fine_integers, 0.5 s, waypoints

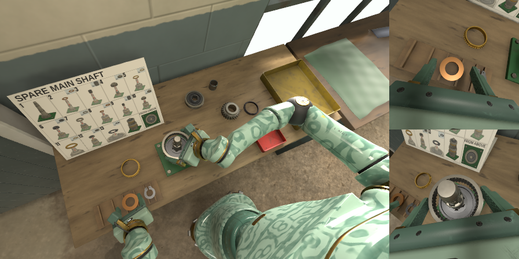R 529 99 139, 60 34 -73, 50 -86 1, 108. L 454 347 57, 66 -1 -75, 0 -100 1, 72. Base. Camera 369 205 783, 25 -28 -93, -56 -82 10
52853,9885,13899,-26656,-7236,-10596,10817,45427,34653,5687,29288,-15,11138,7200,0,0,0

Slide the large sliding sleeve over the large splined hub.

52728,9680,13136,-26651,-7240,-10598,9819,45319,34727,5758,29260,-14,11165,7200,-13,-60,1
